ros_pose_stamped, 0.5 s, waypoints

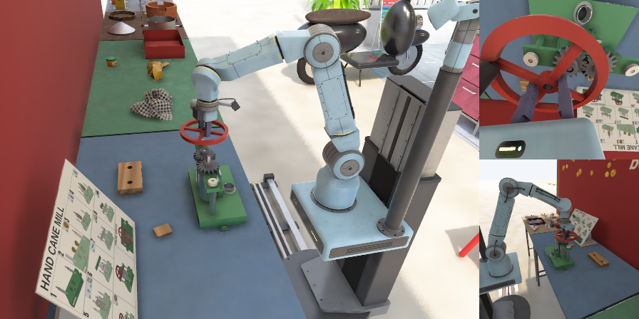R 509 -99 1033, 2 0 -100, -32 95 -1, 32. Base. Camera 689 934 1650, -23 -79 -57, -97 24 5
pose: {position: {x: 0.5094, y: -0.0990, z: 1.0327}, orientation: {x: -0.165, y: 0.986, z: -0.004, w: 0.008}}
gripper: {position: 0.0321}
base: {forward: 0.0000, left: 0.0000, turn_left: 0.000}

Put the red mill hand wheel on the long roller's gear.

pose: {position: {x: 0.5110, y: -0.0057, z: 1.0288}, orientation: {x: -0.372, y: 0.928, z: 0.002, w: 0.008}}
gripper: {position: 0.0204}
base: {forward: 0.0000, left: 0.0002, turn_left: 0.000}
